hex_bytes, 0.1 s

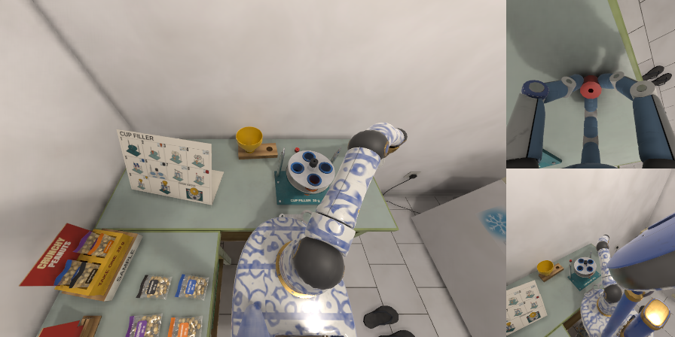R 572 741 492, 0 100 1, 51 1 -86, 21, tips 0 -19 145, 17 9 146, -15 9 146. Base. Camera 757, 0 82 57, 100 0 0

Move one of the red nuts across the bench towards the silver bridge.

7D081E7B2800800800F54800800800800800800800800800800800800
